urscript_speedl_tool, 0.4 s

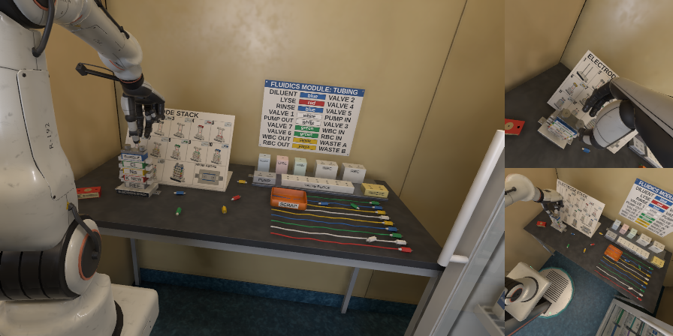R -352 283 872, 0 100 0, 0 0 100, 39, tips 22 36 177, 34 96 178, 9 97 178, -14 57 94, -30 56 85. Base. Camera 500, 3 39 92, 100 -9 0

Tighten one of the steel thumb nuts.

speedl(in_tool([-0.004, -0.001, 0.001, 0.01, 0.00, -0.87]), a=5)
rq_move(186)
set_thumb([-0.002, 0.001, 0.000])
set_index([0.000, -0.001, 0.000])
set_middle([0.000, -0.002, 0.000])
set_ring([0.000, 0.000, -0.002])
set_little([0.000, 0.000, 0.000])
set_base([0.000, 0.000, 0.000])
